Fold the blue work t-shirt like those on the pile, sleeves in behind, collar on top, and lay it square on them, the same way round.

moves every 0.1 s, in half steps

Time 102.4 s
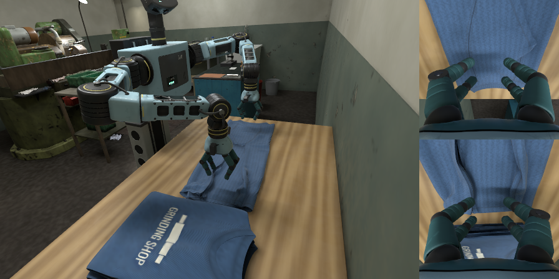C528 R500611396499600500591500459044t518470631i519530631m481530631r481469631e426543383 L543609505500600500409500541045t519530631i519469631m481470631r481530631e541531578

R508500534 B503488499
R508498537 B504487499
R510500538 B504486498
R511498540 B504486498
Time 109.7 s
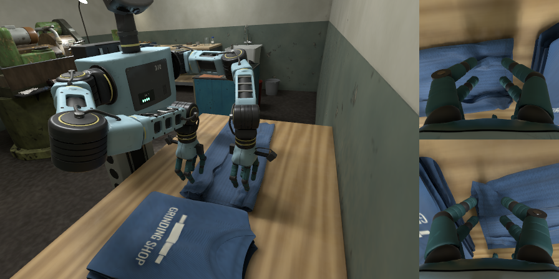C528 R476616401500600500549500587038t518473631i519527631m481527631r481473631e435545338 L519616388500600501451501413038t519527631i519473631m481473631r481527631e520539461

R490528501500478500500 L489526480497478500500
R492524500500480500500 L492524483499480499500
R493520501500484500500 L493520487499484499500
R496512501
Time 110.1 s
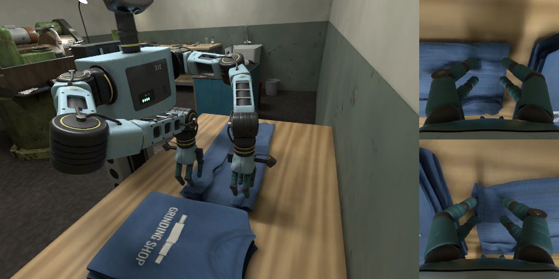C528 R475619400500600500539500592038t518473631i519527631m481527631r481473631e435547338 L518619385500600501461500408038t519527631i519473631m481473631r481527631e517542457

hold
hold
hold
R500504503 L500504503
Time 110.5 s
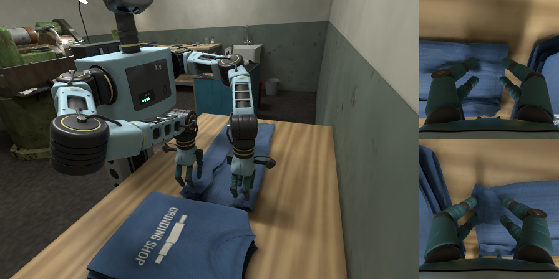C528 R475621400500600500537500593038t518473631i519527631m481527631r481473631e434547338 L518621384500600500464500407038t519527631i519473631m481473631r481527631e517542457

R500508503 L500508503
R500514503 L500514503
R500518503 L500518503
R500522506 L500522503
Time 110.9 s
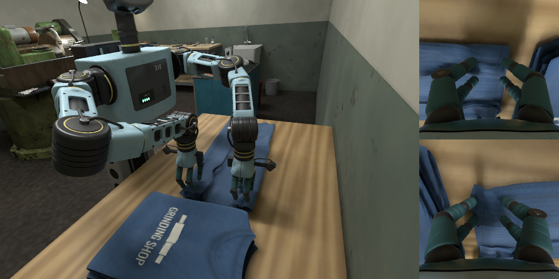C528 R475623401500600500537500593038t518473631i519527631m481527631r481473631e435548339 L518623384500600500463500407038t519527631i519473631m481473631r481527631e516543457

R500524506 L500524503
R501526504 L500526503
R501526504 L500526503
R501526504 L500526503
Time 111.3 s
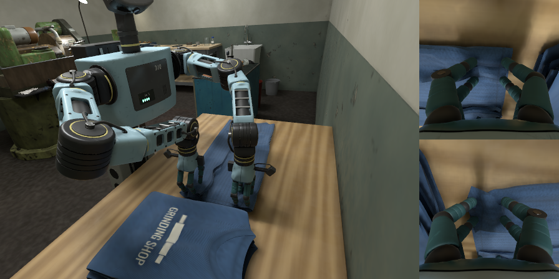C528 R475627401500600500537500593038t518473631i519527631m481527631r481473631e436550339 L518628384500600500464500407038t519527631i519473631m481473631r481527631e516546456

R501524504 L500524503
R501520504 L500520503
R501516504 L500516503
hold
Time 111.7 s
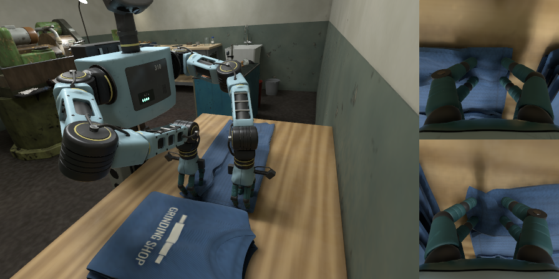C528 R476630401501600500537500593038t518473631i519527631m481526631r481473631e436552340 L518630384500600500463500407037t519527631i519473631m481473631r481527631e515548456

hold
Rm500501500 L500510503
Ri500501500r500501500
Rm500502500
Lt500501500i500499500
Rt500503500i500498500m500499500r500503500 Lt500498500i500502500m500502501r500498501
R500506503t500506500i500496500m500496500r500505500 L501510504t500495500i500505500m500504500r500496500
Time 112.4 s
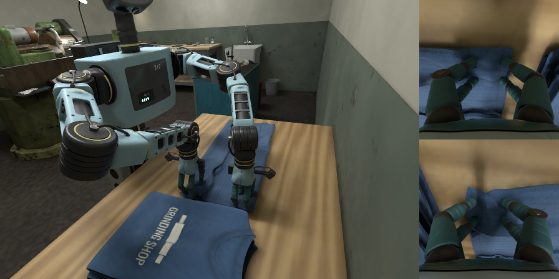C528 R476630402501600500537500593036t518474631i519526631m481526631r481473631e436552340 L518630384500600500463499407036t519526631i519474631m481473631r481526631e515548456

R501506504 L501510507
R501506507t500506499i500496500m500496500r500505500 L501510510t500495500i500505500m500505500r500495500
R503506508t500506499i500496500m500496500r500505500 L503510511t500495500i500505500m500505500
R503506508t500505500i500496500m500496500 L503510511t500495500i500505500
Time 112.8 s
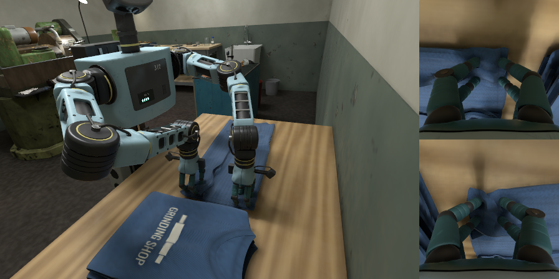C528 R476630402501600500537500593025t518482631i519523631m481522631r481476631e437552341 L518630385500600499464499407026t519521631i519479631m481477631r481524631e515548456

R503506508t500504500i500501500r500505500 L503510511t500495500i500505500m500505500r500501500
R503504508t500504500m500496500 L503510511t500495500i500506500
R503504508t500505500r500505500 L503510511t500495500i500506500m500504500
R504504510m500497501 L503510511t500494500i500506500m500504501r500501501
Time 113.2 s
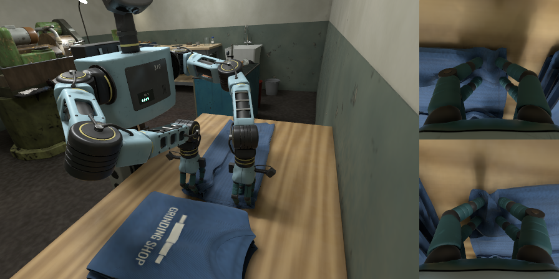C528 R476630403501600500537500593019t518486631i519522630m481518630r481479631e438553341 L519630386500600499464500407017t519516631i519483632m481481631r481527631e516547457

R503504511t500504500m500502501r500499500 L504510513t500494500i500506500m500504501
R503506511t500505500 L504510513t500494499i500506499m500504500r500501500
R503506511t500505500 L504510513t500493499i500507499m500505500
R504504510t500505500 L504510513t500493499i500507499m500505500
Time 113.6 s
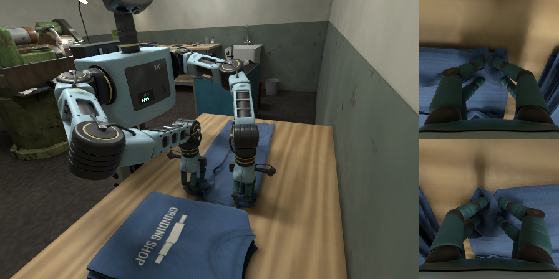C528 R477630405501600500537500593015t518491631i519522630m481518630r481477631e439553342 L519630387500600499464499407008t519511631i519488631m481486631r481530631e517547459

R503504508t500505500 L503510511r500500501
R503504508t500505500 L503510511t500500499i500506499m500504500
Rt500505500 Lt500500499i500506499m500504500
Rt500505499i500500501m500500501r500501500 L501510507i500506499m500504500r500499500
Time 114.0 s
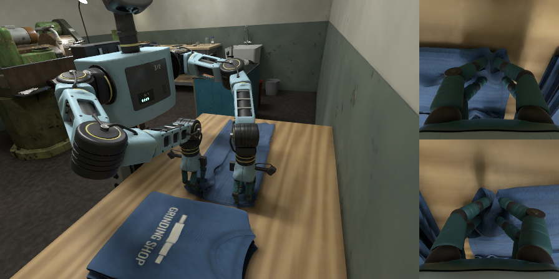C528 R477630406501600500537500593010t518496632i519523630m481518630r481477631e440553343 L520630388500600499464499407006t518513632i519491631m481489631r481532631e518547460

Rt500509495i500486497m500486496r500515496 Li500506500m500504501r500499500
Rt500516490i500474490m500474489r500527489 Lt500498500i500501500m500504501r500499500
Rt500520487i500467484m500469483r500533484 Lm500505500r500499500
Rm500477486r500524487 Lt500498499i500500499m500506500r500499500
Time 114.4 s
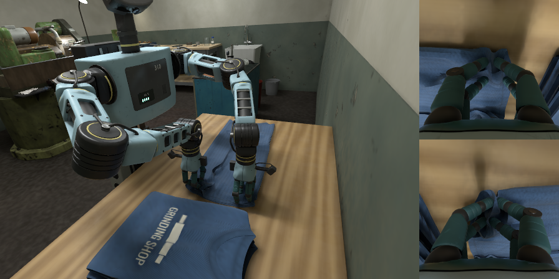C528 R477631406501600500537499593000t518500629i519517629m481506627r481490627e440553343 L520630388500600499464499407006t518514632i519492632m481492632r481533631e518547460

Lt500492497i500511496m500509496r500490499
Lt500484492i500523488m500520488r500477494
Lt500477488i500533479m500529480r500465488
Lt500478488i500532478m500526481r500468488
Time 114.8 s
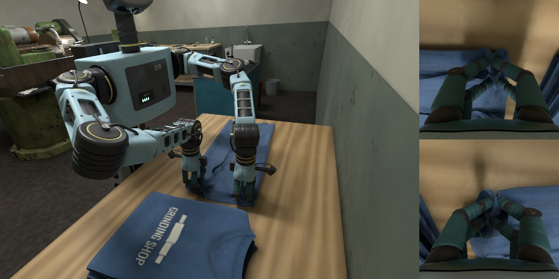C528 R477631406500600500537499593000t518501629i519517629m481506627r481490627e440553343 L520630388500600500463500407001t518511631i519494631m481502627r481521629e518547460

Lt500478488i500532478m500521485r500475490
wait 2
R499498501 L500504503
R499494501 L500498503
R499488501 L500492503
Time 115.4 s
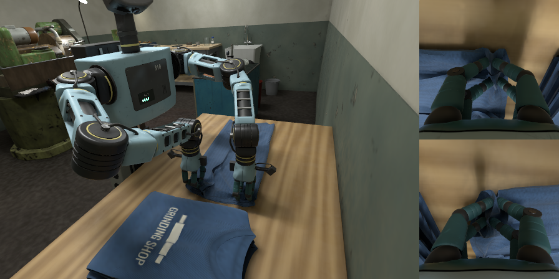C528 R477630406500600500537499593000t518501629i519517629m481506627r481490627e440553343 L520630388500600500463500407001t518511631i519494631m481502627r481521629e518547460

R497482503 L500486503
R496476504 L500478503i500532478
R494472503e501482499 L499472501
R494468503 L499466501
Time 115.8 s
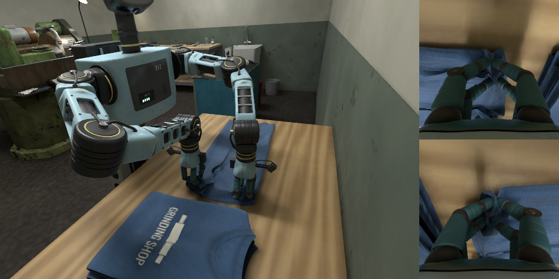C528 R477627406500600500537499593000t518501629i519517629m481506627r481490627e440552342 L520627388500600500463500407001t518511631i519494631m481502627r481520629e519545460

R494464503 L499464501
R496460504 L500460503
R496458504 L500458503
R496454504 L500454503
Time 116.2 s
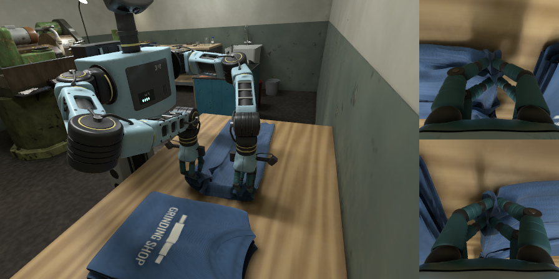C528 R476620406501600500537499593000t518501629i519517629m481506627r481490627e440548341 L520620388500600500464500407001t518511631i519494631m481502627r481520629e520541461

R496452504 L500450503
R496448504 L500446503
R496446504 L500444503
R496442504 L499442504
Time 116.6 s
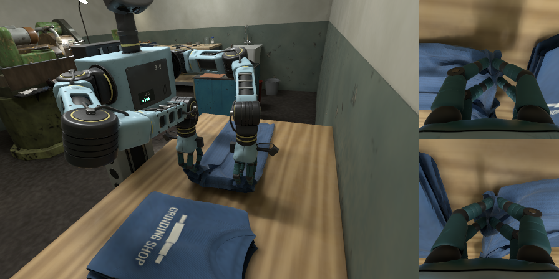C528 R476612407501600500537499593000t518501629i519517629m481506627r481490627e439545341 L520612388500600500463500407001t518511631i519494631m481502627r481520629e521537462

R497440506 L501438504
R496438507 L500436506
R497436506 L501434504
R499434507e504464501 L500434506e501482501
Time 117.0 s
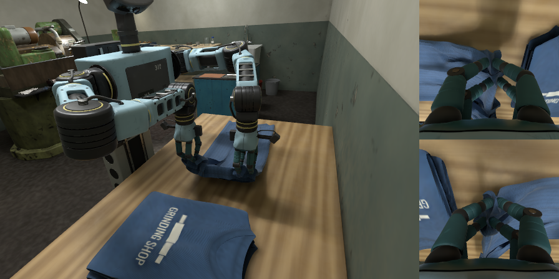C528 R475601407501600500537499593000t518501629i519517629m481506627r481490627e439540340 L521601389500600500463500407001t518511631i519494631m481502627r481520629e522532464

R499434507 L501434504e497466506
R497436508499498501500 L500436506
R497438508 L501436507
R499440507 L501438507
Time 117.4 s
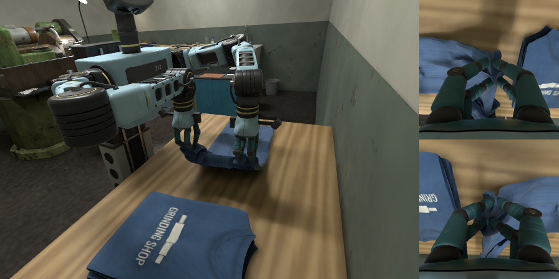C528 R475592408501600500536500593000t518501629i519517629m481506627r481490627e440535341 L521593389500600500463500407001t518511631i519494631m481502627r481520629e522527466

R500442508 L503440508
R501442510 L501442510
R501444513 L503444511
R501448513 L503446511
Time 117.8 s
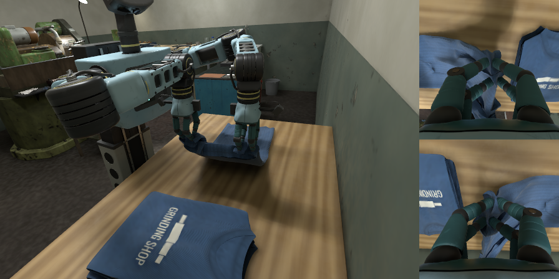C528 R476582410500600500536500593000t518501629i519517629m481506627r481490627e441530342 L522582391500600500464500407001t518511631i519494631m481502627r481520629e522522467

R503450514 L503450514
R503454514 L503452514
R503456514 L503456514
R504460513 L504458513
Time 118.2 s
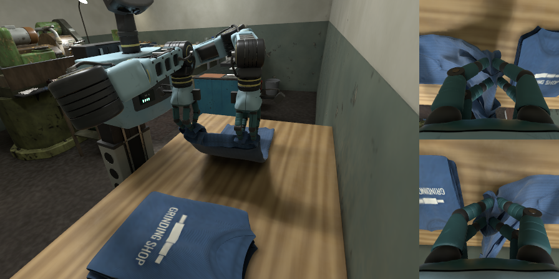C528 R476574411500600500536500593000t518501629i519517629m481506627r481490627e442527344 L522575393500600500463500407001t518511631i519494631m481502627r481520629e522519469

R503462511 L501462513
R503466511 L501466513
R503470511 L501470510
R501474510 L501474510
